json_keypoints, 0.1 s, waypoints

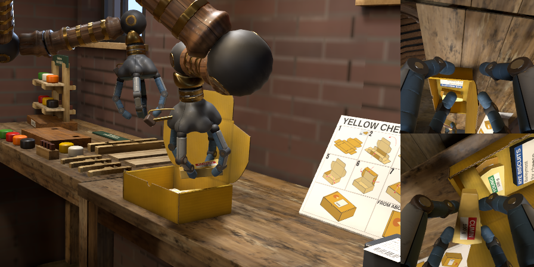R 510 -56 140, 21 9 -97, 86 46 22, 57, tips 0 -31 178, 37 1 178, 2 46 178, -47 -1 177. L 522 350 227, 4 -20 -98, 49 86 -16, 65, tips 0 42 179, 43 0 178, 0 -43 178, -43 0 179. Base. Camera -165 -1270 452, 48 86 -16, 88 -48 4
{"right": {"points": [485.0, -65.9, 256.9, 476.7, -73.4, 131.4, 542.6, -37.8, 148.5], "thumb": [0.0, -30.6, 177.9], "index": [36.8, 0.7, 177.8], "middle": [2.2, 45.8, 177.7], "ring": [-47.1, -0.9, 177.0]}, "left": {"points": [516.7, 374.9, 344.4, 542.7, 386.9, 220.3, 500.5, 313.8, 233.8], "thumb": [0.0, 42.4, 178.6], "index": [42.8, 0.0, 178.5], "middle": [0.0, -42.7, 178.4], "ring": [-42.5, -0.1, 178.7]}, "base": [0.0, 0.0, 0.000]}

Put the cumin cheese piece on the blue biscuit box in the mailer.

{"right": {"points": [462.9, 3.9, 252.0, 460.6, -2.5, 128.3, 506.9, 36.2, 140.8], "thumb": [0.0, -24.5, 175.1], "index": [27.6, -6.9, 173.8], "middle": [-2.0, 38.8, 175.7], "ring": [-42.3, 3.8, 175.4]}, "left": {"points": [516.5, 375.0, 344.4, 542.4, 387.5, 220.2, 500.4, 314.0, 233.7], "thumb": [0.0, 42.8, 178.1], "index": [43.1, 0.0, 178.5], "middle": [0.0, -43.0, 178.5], "ring": [-42.7, -0.1, 178.7]}, "base": [0.1, 0.0, 0.000]}
